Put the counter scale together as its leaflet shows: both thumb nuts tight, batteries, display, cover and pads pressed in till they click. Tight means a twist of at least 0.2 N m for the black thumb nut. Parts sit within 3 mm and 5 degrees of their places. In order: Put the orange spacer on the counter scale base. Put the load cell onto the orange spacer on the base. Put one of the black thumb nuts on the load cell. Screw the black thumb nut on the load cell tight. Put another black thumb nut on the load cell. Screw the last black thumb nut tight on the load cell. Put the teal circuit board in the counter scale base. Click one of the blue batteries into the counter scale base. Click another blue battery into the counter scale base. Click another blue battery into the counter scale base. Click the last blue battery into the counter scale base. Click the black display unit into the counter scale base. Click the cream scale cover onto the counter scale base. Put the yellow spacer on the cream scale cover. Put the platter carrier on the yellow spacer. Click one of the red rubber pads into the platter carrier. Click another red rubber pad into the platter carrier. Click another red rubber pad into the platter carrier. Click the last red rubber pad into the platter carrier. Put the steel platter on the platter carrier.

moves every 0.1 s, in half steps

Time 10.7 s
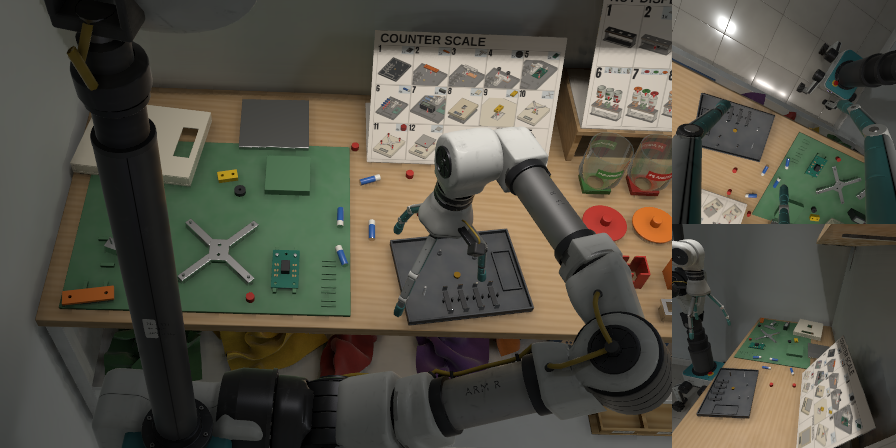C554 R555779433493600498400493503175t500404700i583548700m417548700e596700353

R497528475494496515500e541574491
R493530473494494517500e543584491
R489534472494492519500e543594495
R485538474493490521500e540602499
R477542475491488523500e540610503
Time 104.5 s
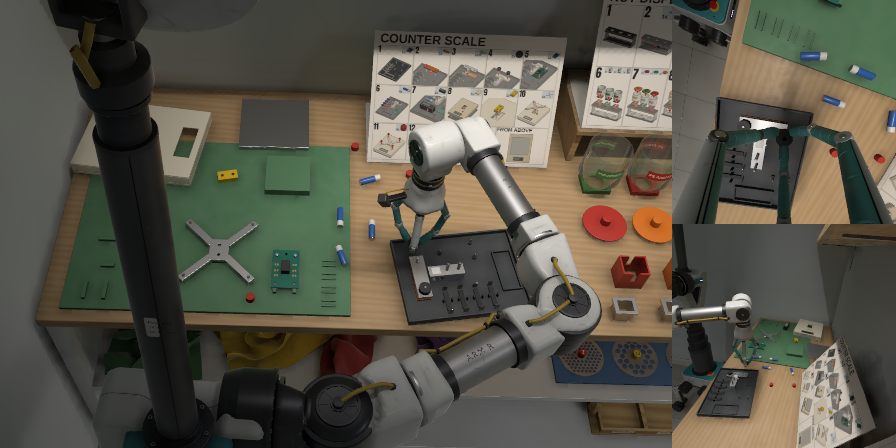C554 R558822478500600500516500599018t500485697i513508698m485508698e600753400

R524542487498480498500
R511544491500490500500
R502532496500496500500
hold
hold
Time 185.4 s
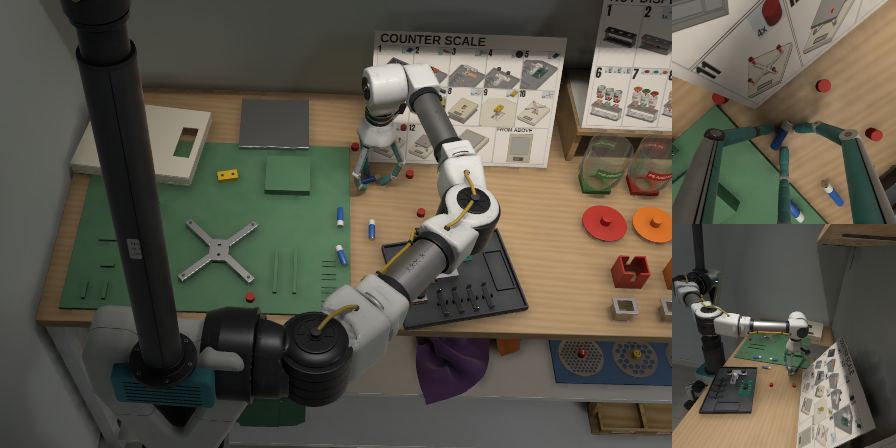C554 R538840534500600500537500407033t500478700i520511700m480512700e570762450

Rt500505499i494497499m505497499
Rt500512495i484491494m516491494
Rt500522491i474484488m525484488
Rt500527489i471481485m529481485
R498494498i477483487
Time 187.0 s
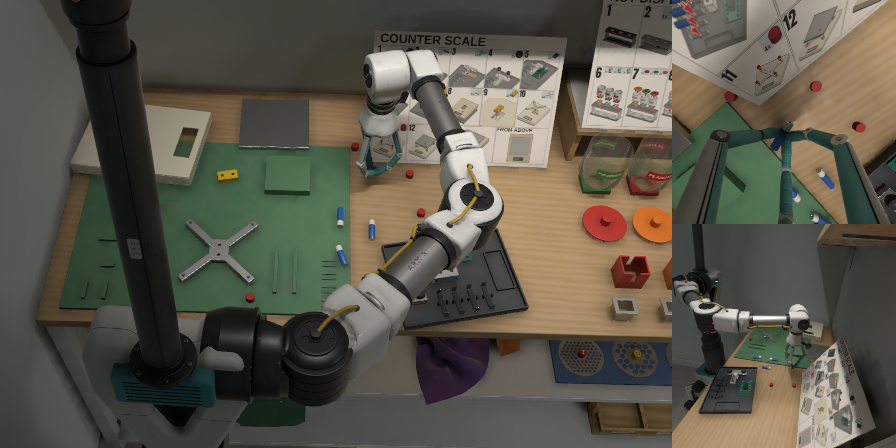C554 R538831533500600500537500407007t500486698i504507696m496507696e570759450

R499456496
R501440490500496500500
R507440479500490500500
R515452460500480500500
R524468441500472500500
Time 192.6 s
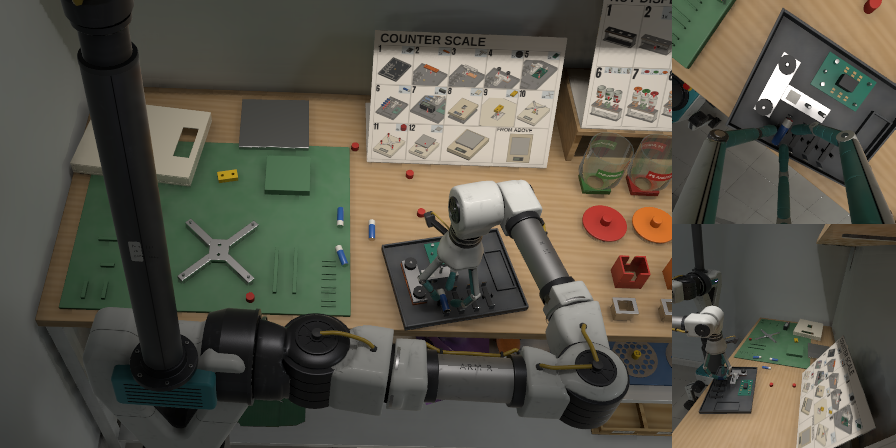C554 R574831454500600500598500521026t500481700i517510700m483509700e603751370

hold
hold
Rt500509500i496498500m504498500
hold
Rt500508500
hold
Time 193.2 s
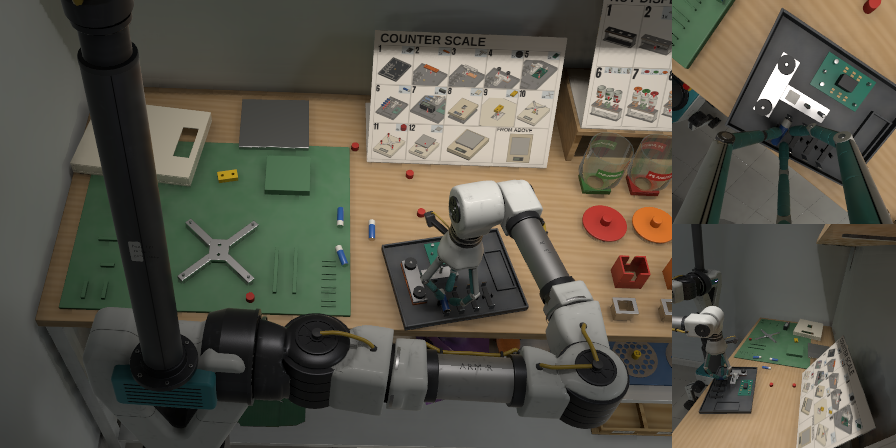C554 R574831454500600500598500521015t500490700i513508700m486508700e603751371

hold
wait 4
R496502498
R494506497
R494510497
R494510497
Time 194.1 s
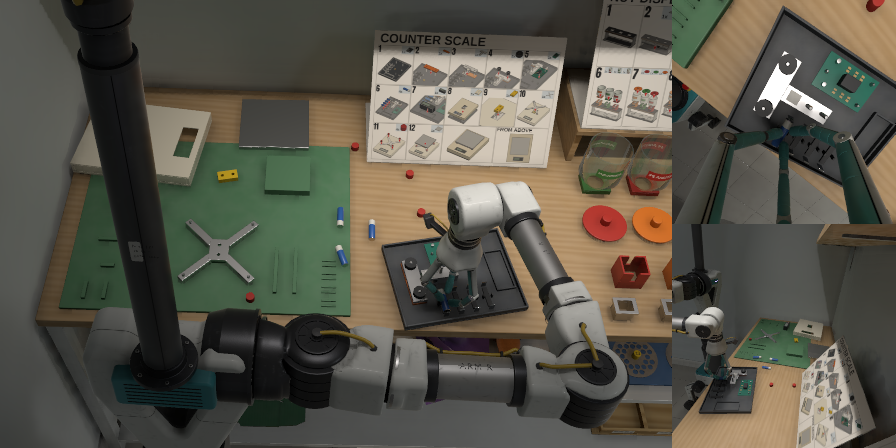C554 R574833454500600500598500521014t500491700i513508700m487507700e603751371

R496510498
R498512498
R498514498i501499500m500499499
R498514498i501498500
R498512498i501497500m499498499
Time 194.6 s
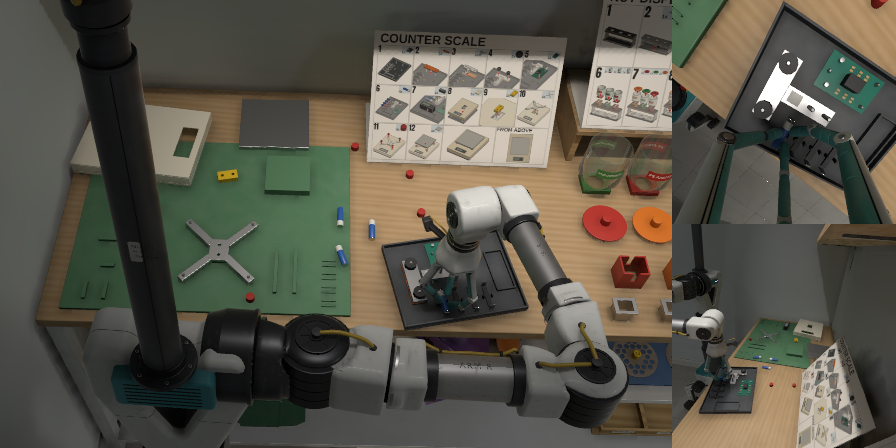C554 R574835454500600500598500521015t500491700i513509700m487509699e603751371

R498510498t500501499i501495500m499497499
R498510498t500502499i501494499
Rt500503499i501493499m499496500
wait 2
R498494498t500500501i500499500m500499500
R498480498t500500501i500500501m500500499
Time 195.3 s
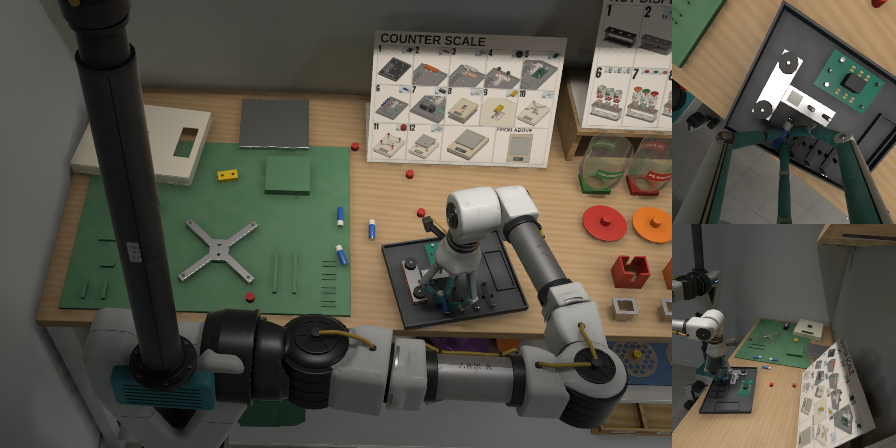C554 R574835454500600500598500521015t500490699i514509700m486508699e603751371

R498466498t500499500i501501500m499501500
R498458498t500498499i502501500m498502500
R496454498t500490500i506503500m493504501
R496454498t500487501i508504500m491504501
R496460498i505502500m494503501
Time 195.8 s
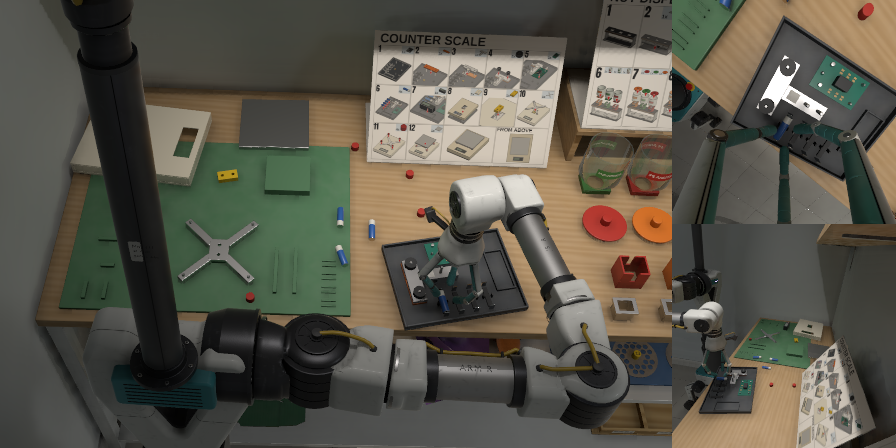C554 R574826454500600500598500521034t500478700i521513700m479512699e603751370

R498470498t500495500m499500500
R498484500
R498492500
hold
hold
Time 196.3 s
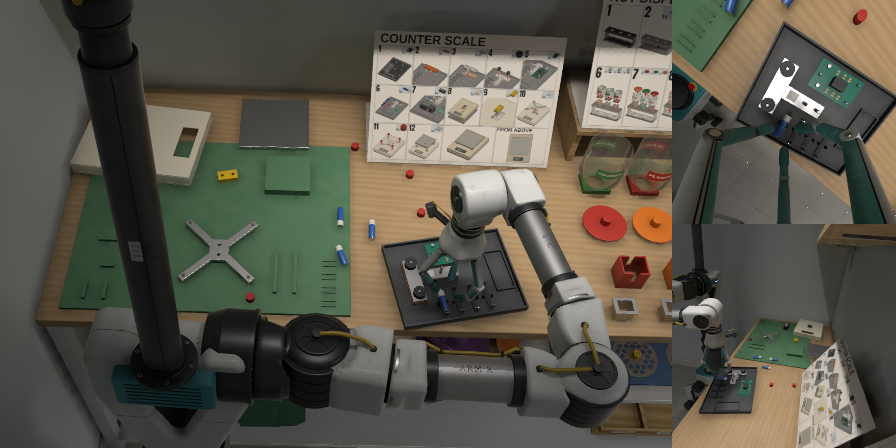C554 R574824454500600500598500521036t500476700i521512700m479512699e603750370

R494484503
R487474510
R468474526502504500500
R450484544500506500500
R427494569500508500500
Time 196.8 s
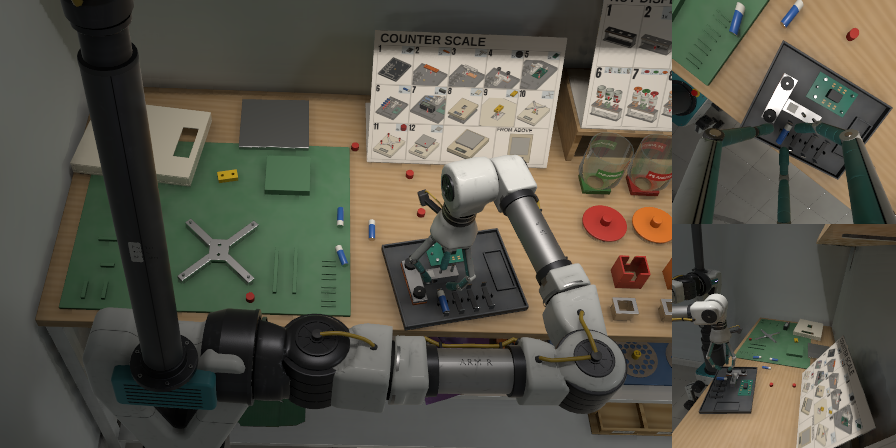C554 R568820460500600500598500519036t500476700i521512700m479512699e603751376

R408496591500510500500
R392498605500512500500e481514649
R383498612500512500500e468510659
R378496618502512498500
R378496618502512498500
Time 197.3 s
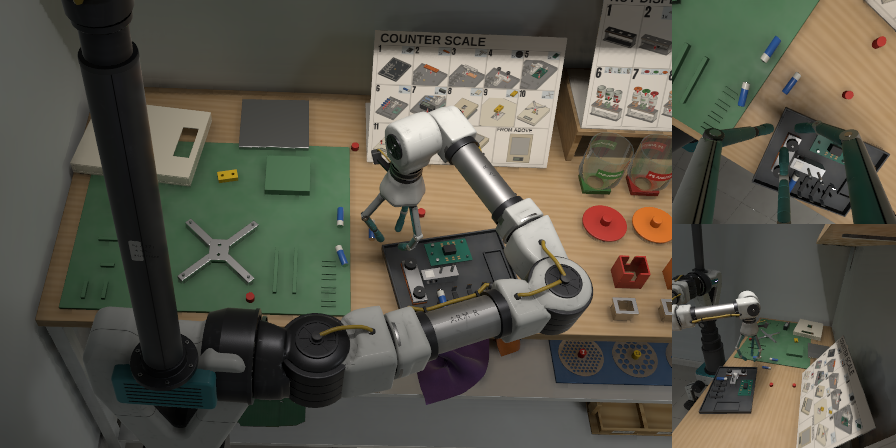C554 R544820483500600500599500510036t500476700i521512700m479512699e598754409

R381496612502512500500
R390500605502512500500
R406510589502510500500
R427522569502508500500
R452536542502506500500
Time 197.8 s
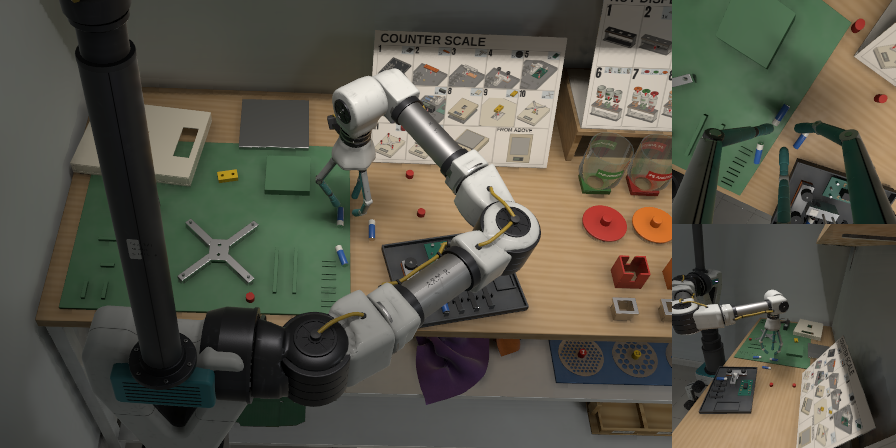C554 R524823504500600499600500503036t500476700i521512700m479512699e583756436

R475540521
R491530505
R496514499
hold
hold
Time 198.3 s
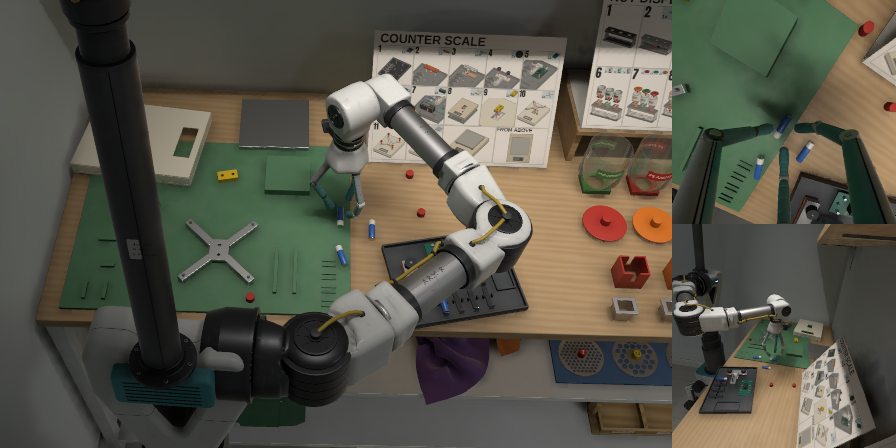C554 R522828506500600500600500502036t500476700i521512700m479512699e581759439

hold
R500512498500502500500
R500526498500506500500
R500540498
R500542498500506500500
R498536498
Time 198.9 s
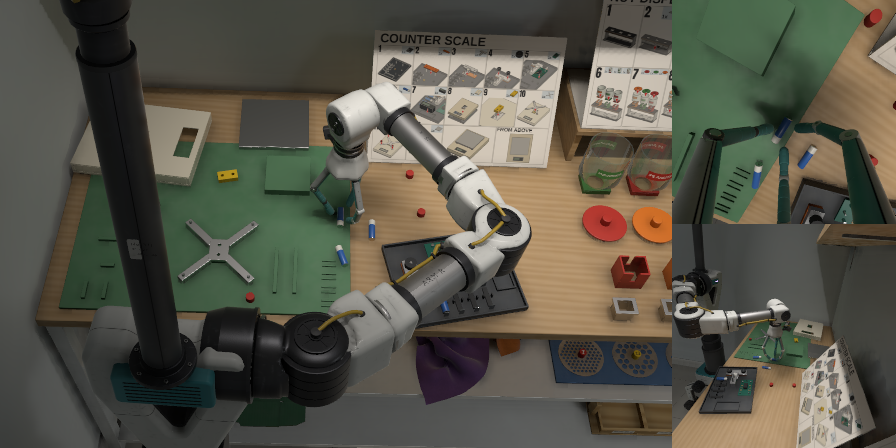C554 R522834506500600500600500499036t500476700i521512700m479512699e581761439

R498528498
hold
R498504498
hold
hold
R498498498t500506500i495497500m504497500
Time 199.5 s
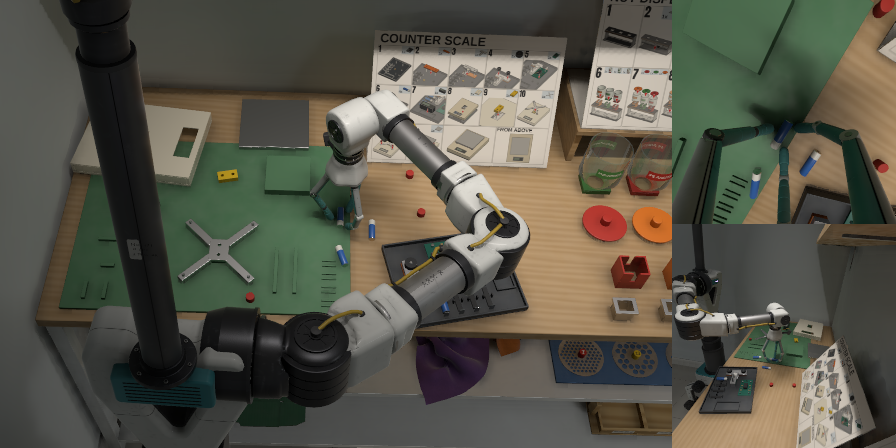C554 R522838505500600500600500498036t500476700i521512700m479512699e581763438

Rt500511500i490494500m509495500e502494498
Rt500507500i494497500m505497500
Rt500507498i490494497m509495498
Rt500516494i479488491m520488492
Rt500526489i470481484m531482484
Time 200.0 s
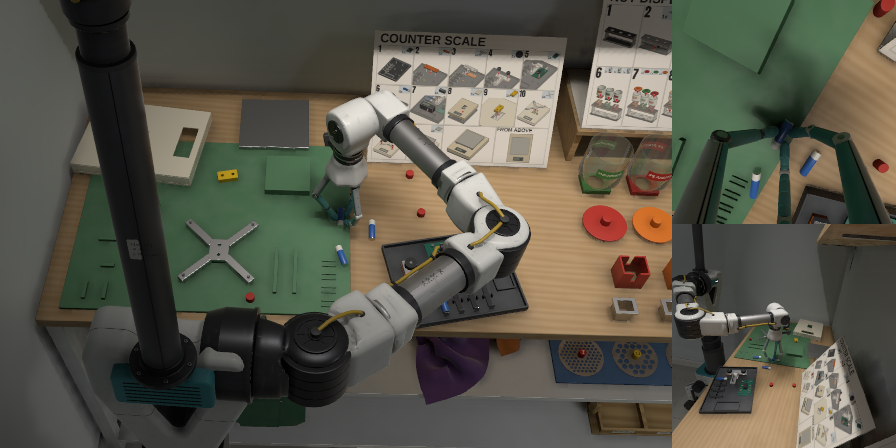C554 R522838505500600500600500498012t500485699i507507698m492507698e581762438

R498494498i474482485m526482485
R498488498t500527489i476482487m524482487
R498480500i476482487
R498472500m524482487
R496466498
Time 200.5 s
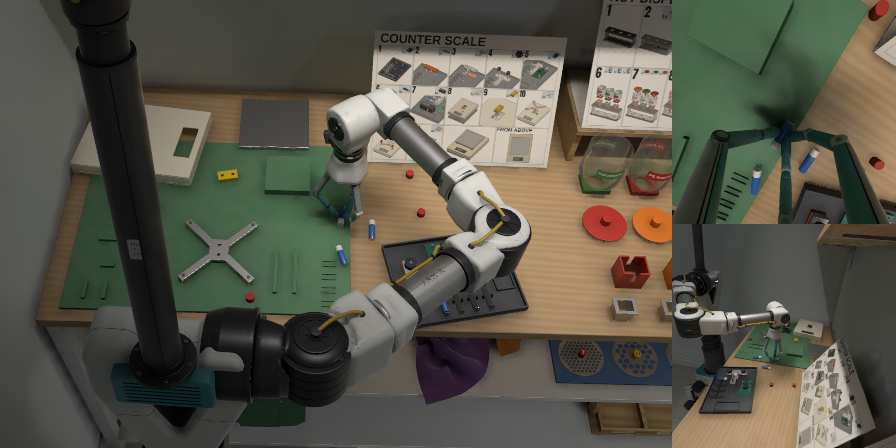C554 R522835505500600500600500498007t500486698i503507696m495506696e581761438

R496464498
R498468498
Rt500526490i477482487m523483487
hold
R498496498
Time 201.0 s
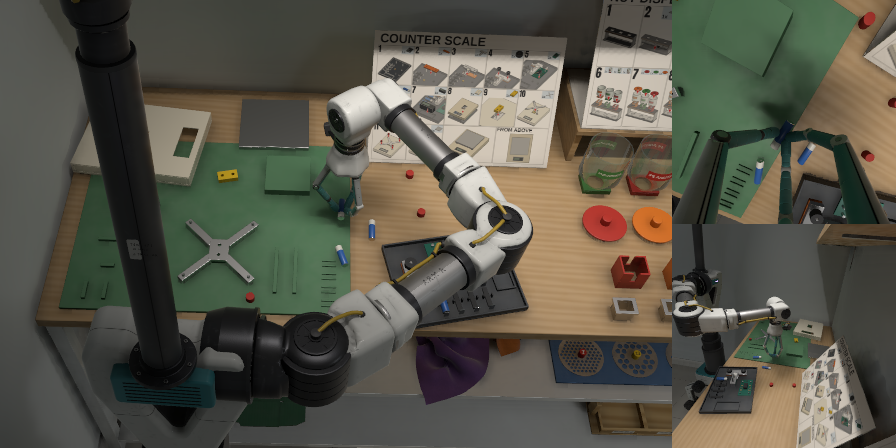C554 R522830505500600500600500498007t500486698i503507696m495507696e581759439

Rt500525490i478483488m523483488
hold
R498486498
R498466498
R501448496500504500500
R505440491500510500500m522484488
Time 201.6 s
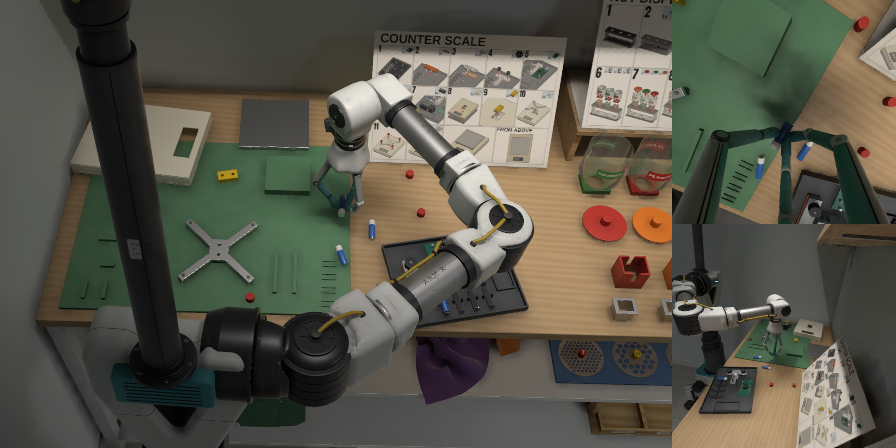C554 R522826505500600500600500497007t500486698i503507696m495507696e581757439

R512450483500522500500
R521468476500534500500
R532484470500548498500
R541492463500560498500
R550496454500572500500
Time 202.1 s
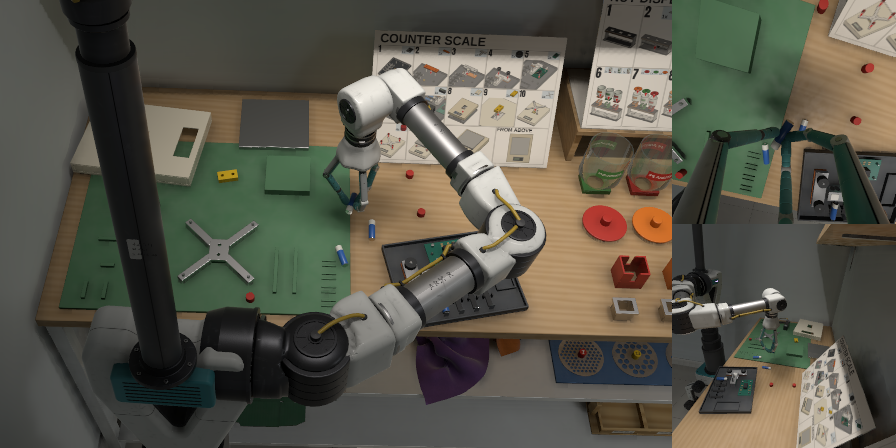C554 R527820501500600500597500475007t500486698i503507696m495507696e585755433

R557496447500582500500
R562496443500592500500
R564498440500596500500
R566498438500600500500e541492415
R569498436500600500500
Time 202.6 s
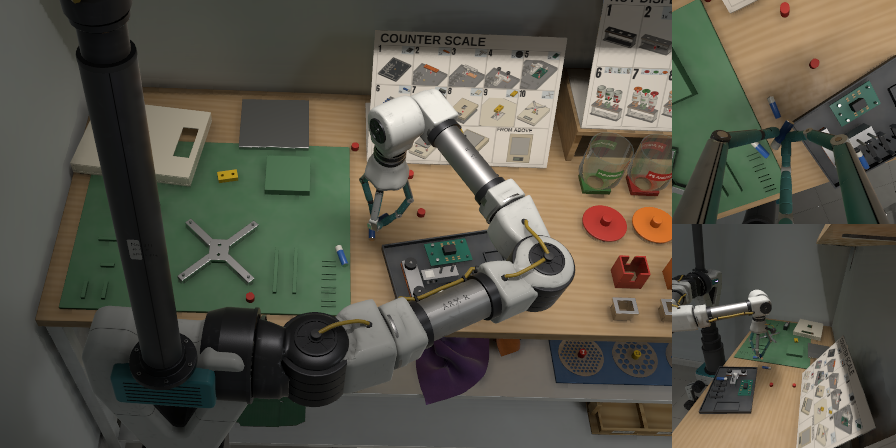C554 R542820489500600500556500417007t500486698i503507696m495507696e595755417

R569496436500602500500
R569498436500602500500
R568498438500602500500
R568496438500600500500
R566496438500600500500
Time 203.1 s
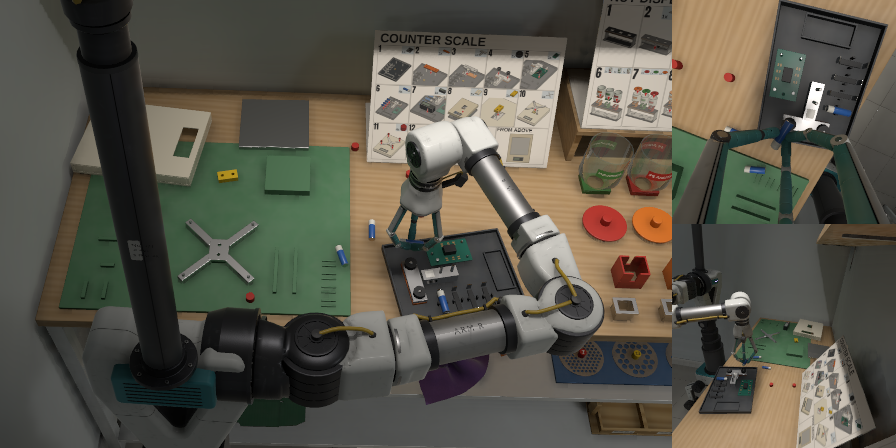C554 R557820475500600501482501402007t500486698i503507696m495507696e601753398

R566496438500600500500
R564498438500598500500
R564498442500594500500
R557498447500586500500
R550496452500576500500
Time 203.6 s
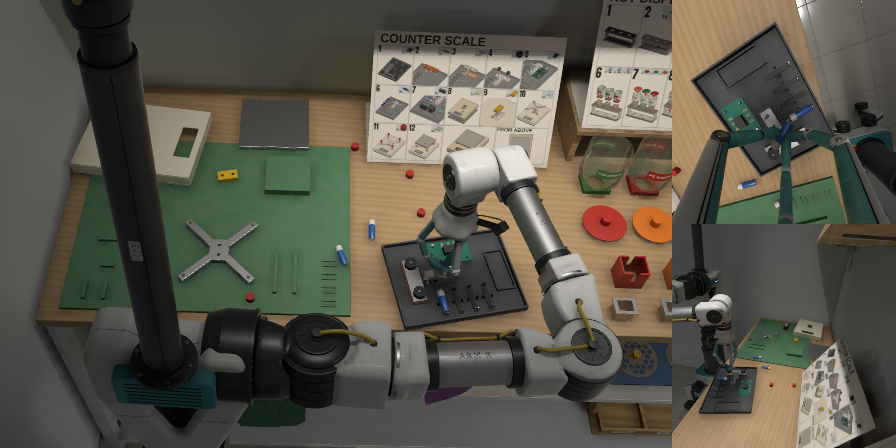C554 R572820463500600501421501438007t500486698i503507696m495507696e603751379

R541498461500564500500
R534504468500552500500
R525522475500540500500e501502464
R519546480500528500500
R510560487500516500500
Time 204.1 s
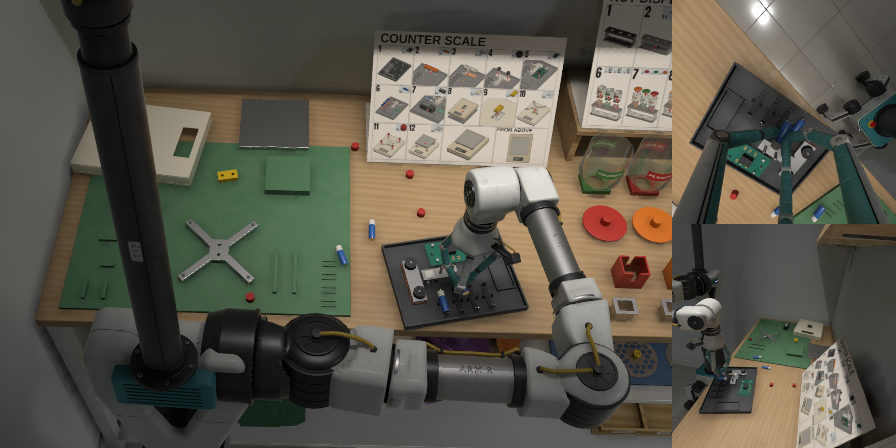C554 R580823456500600501404501472007t500486698i503507696m495507696e603750369

R503560492500508500500
R500544498
R498524498
hold
hold
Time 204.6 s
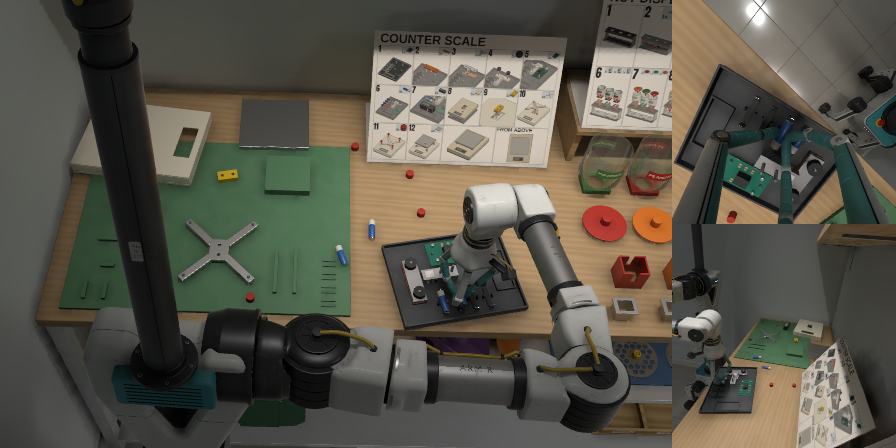C554 R581833456500600501403501476007t500486698i503507696m495507696e603751369

hold
R496500499502502500500
R496504499
R496508499502502500500
R496508499
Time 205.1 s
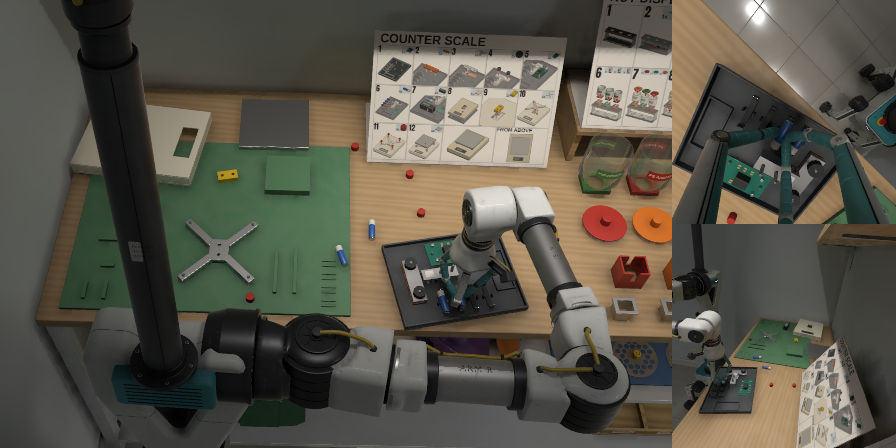C554 R580834456500600502403501477007t500486698i503507696m495507696e603751369

R496508499
R498508498
R498504498
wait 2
Rt500522492i482485490m519485490
Rt500511497i494492497m507492497
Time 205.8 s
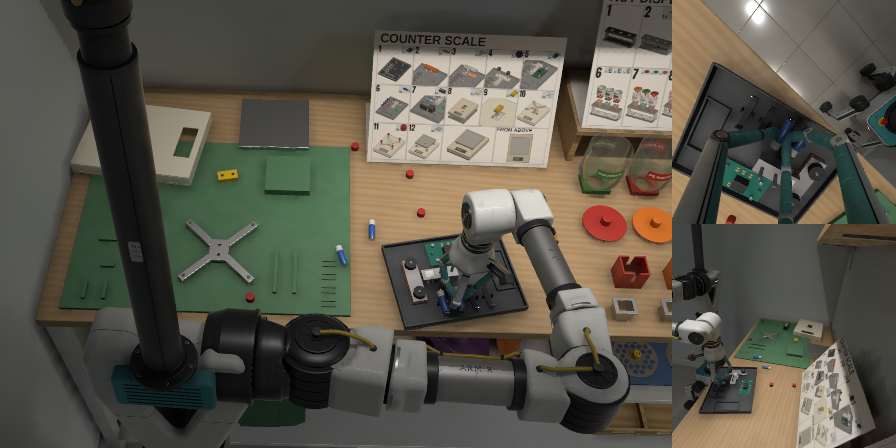C554 R580835456500600502403501477007t500486698i503507696m496507696e603751369

Rt500499500i508500502m493500502
Rt500495501i513503503m488503503
Rt500495501i514503503m487503503
Rt500496501i512502502m489502502
R498494500t500499500i505500501m496500500
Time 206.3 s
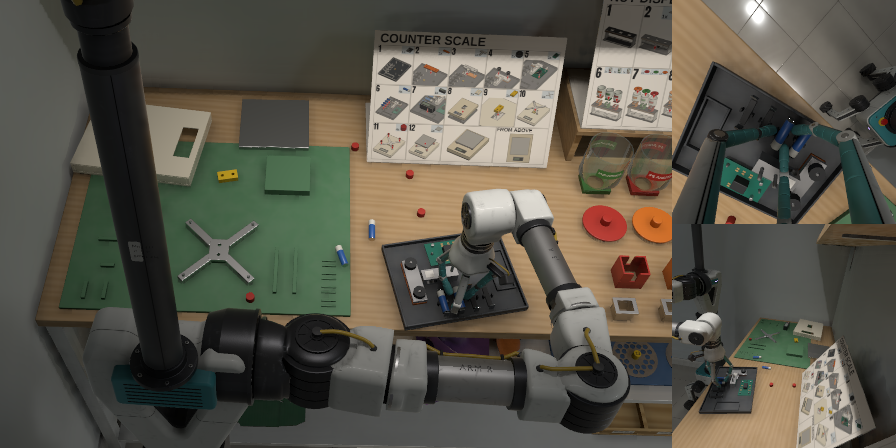C554 R580836456500600502403501477028t500480700i518510700m482510700e603751369

R498488498i499500500m501500500
R498480500500502500500
R498472500498504500500i497499500
R498472500496504499500
R498480500
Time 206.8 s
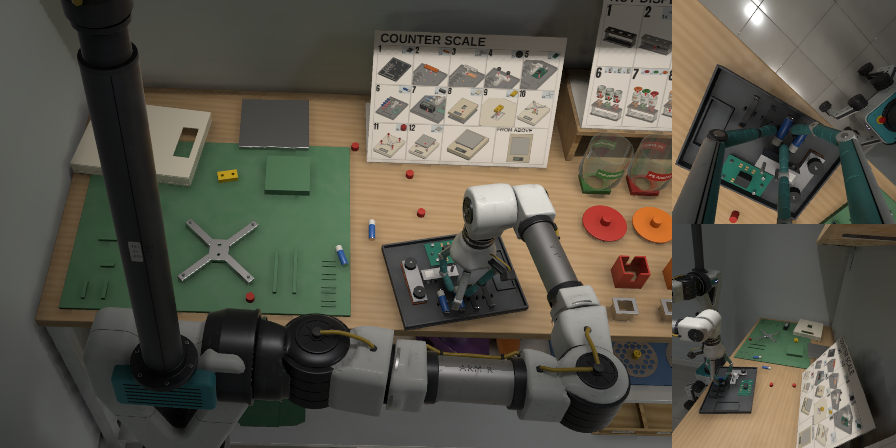C554 R580832456500600501402500479026t500480699i517510700m483510700e603750369

hold
hold
hold
Rt500508501i497498500m504498500
hold
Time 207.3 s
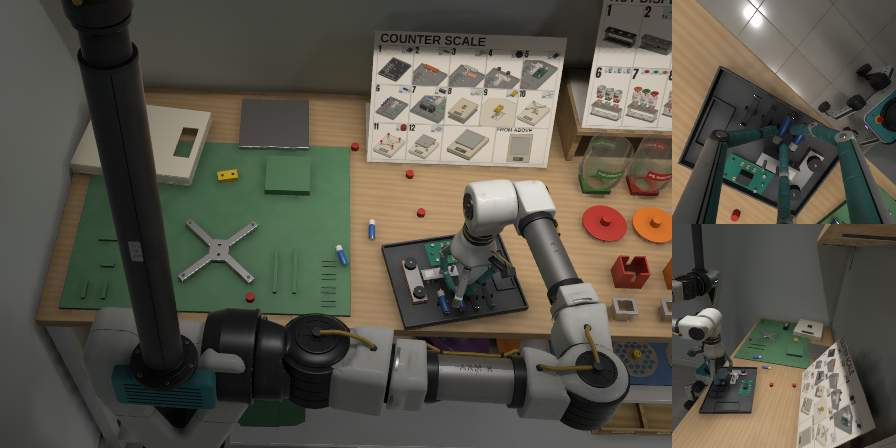C554 R580831456500600500402500479020t500485700i515508700m485509700e603751370

Rt500509500
hold
hold
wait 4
R500502498
R502508498
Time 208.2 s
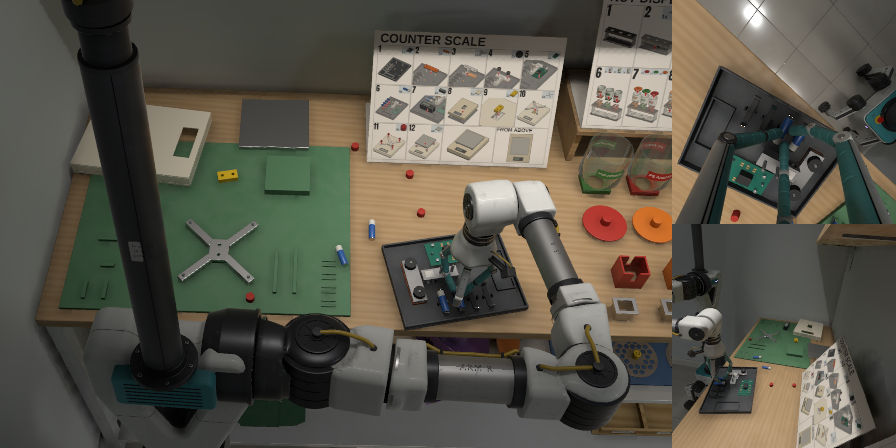C554 R580831456500600500402500479014t500491700i514508700m487508700e603751370

R502510500
R500510500
R498510500m500499500
R498512498m499498500
R500512498i499499499m498496500
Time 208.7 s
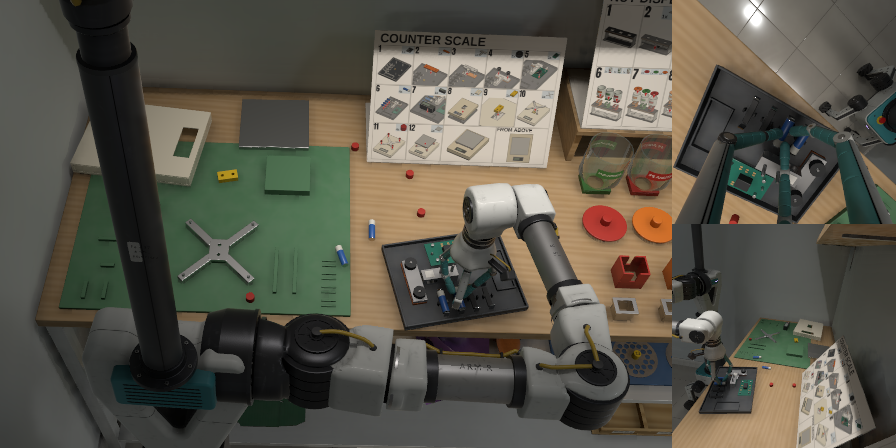C554 R581834456500600500402500479014t500492700i513509700m487509700e603751370

R500514498t500499500
R500512498i500497499m498495499
R500512498i500496499m497494499
R500510498i500495500m497493499
hold
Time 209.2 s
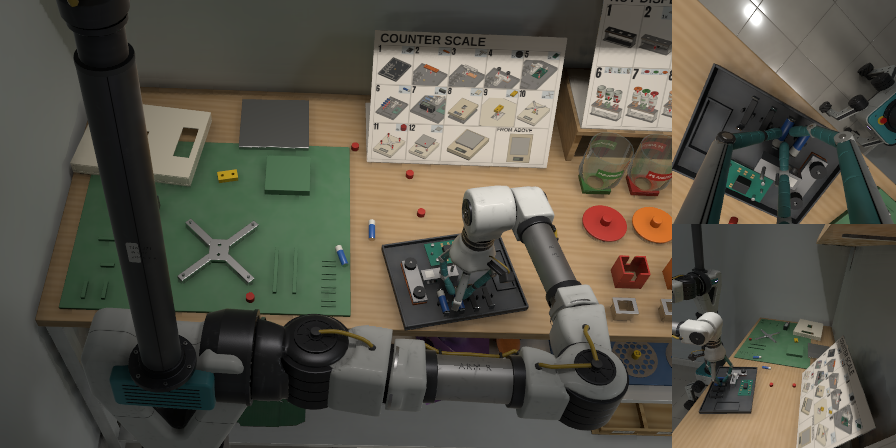C554 R580835456500600501402500479014t500490699i513508699m487508699e603751370

hold
R500494498i500499500m500500501
R500480498i500500499m500501500
R500466498t500499500i501500500m499500500
R498456498t500498500i502501500m498501500
R498452498t500489500i507504500m493503500
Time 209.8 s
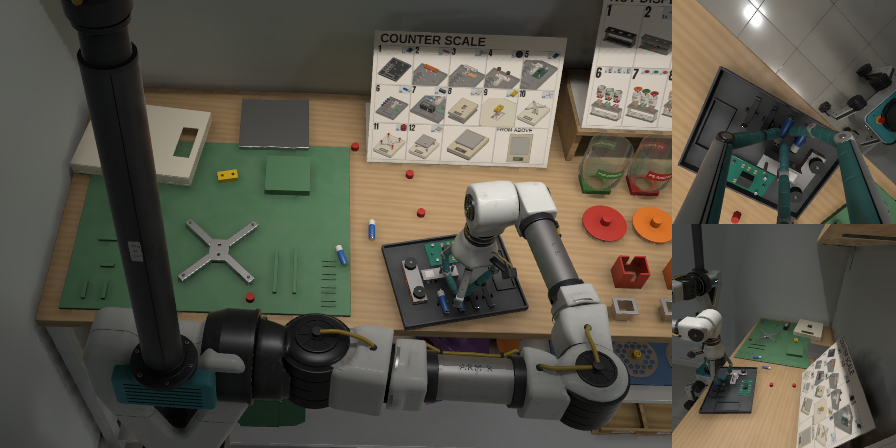C554 R581831456500600500402500479016t500489699i514509699m486509699e603750370

R496454499t500487500i509505500m491505500
R496462499t500490500i506503500m494503500
R496472498i502500500m498501500
R498482498m501499500
hold
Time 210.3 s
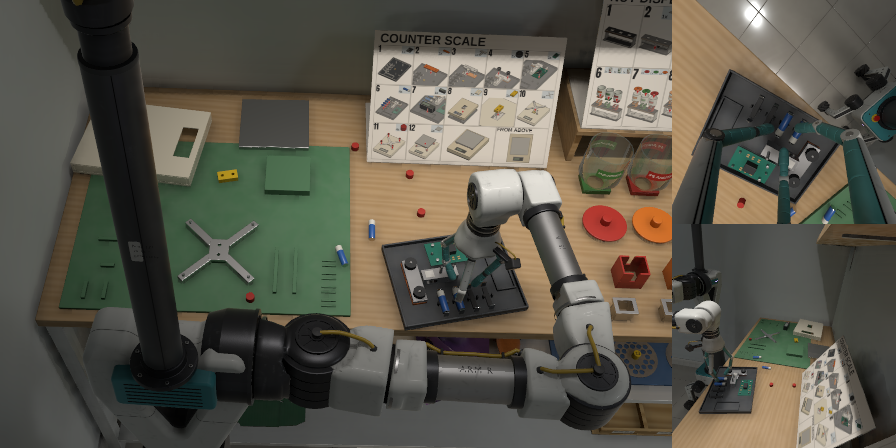C554 R581824456500600500402500479036t500476700i522512699m478512699e603750369

R498496498
hold
hold
R492486501m500501500
R485476504t500508498i490495498m509495498
R466474512500498500500t500502500i499500500m501500500
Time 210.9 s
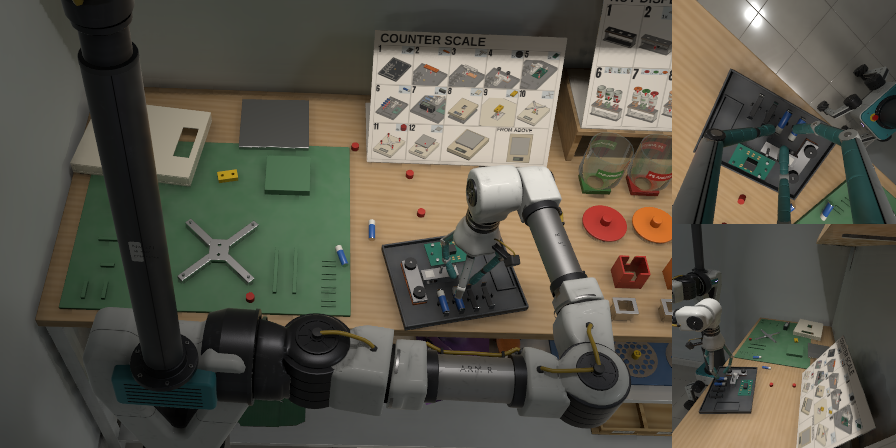C554 R580821457500600500402500479025t500481698i517509698m484510698e603750370

R443484521t500505499i495497499m505497499
R415492532500496500500t500514496i484491495m516491495
R394496543500494500500t500502500i497498500m503498500
R375496551500492500500t500493503i506504503m493504503
R362498555500492500500t500490503e489514622
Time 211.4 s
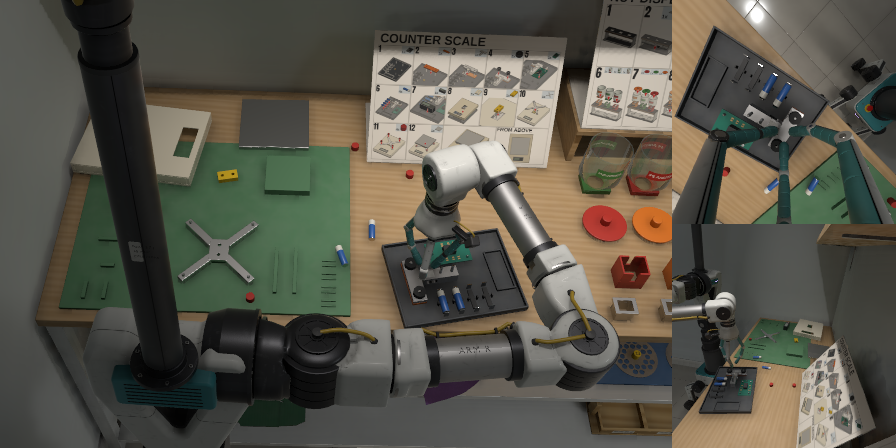C554 R562820464500600500403500475018t500483699i513507698m487508698e603752385

R354498556500492500500i505503501e479510630
R352496558500492500500
R358496554500492502500
R371502550500494502500
R394512541502496500500
